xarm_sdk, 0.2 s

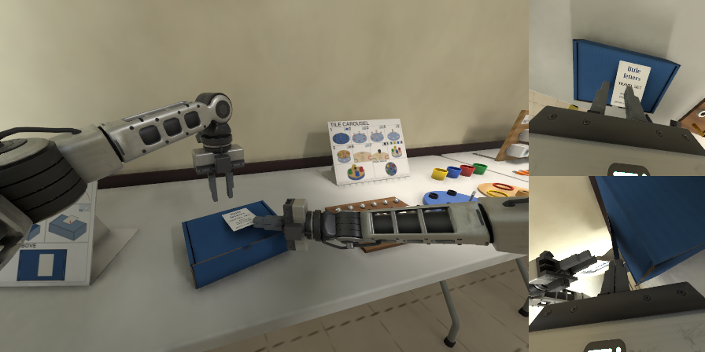R 520 11 104, 31 94 -17, -21 -11 -97, 0. L 557 104 163, -1 0 -100, 44 -90 -1, 28. Base. Camera 132 -1 410, 91 -1 -42, -1 -100 0
right.set_servo_cartesian([519.5, 11.4, 104.0, -100.1, 9.6, -19.9])
right.set_gripper_position(0)
left.set_servo_cartesian([557.2, 104.3, 162.8, -179.6, 0.4, 26.3])
left.set_gripper_position(216)
base.move(0.0, 0.0, 0.0)

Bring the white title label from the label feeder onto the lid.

right.set_servo_cartesian([518.5, 11.0, 98.3, -100.2, 9.5, -20.0])
left.set_servo_cartesian([578.5, 81.0, 163.2, -179.8, -0.1, 26.7])
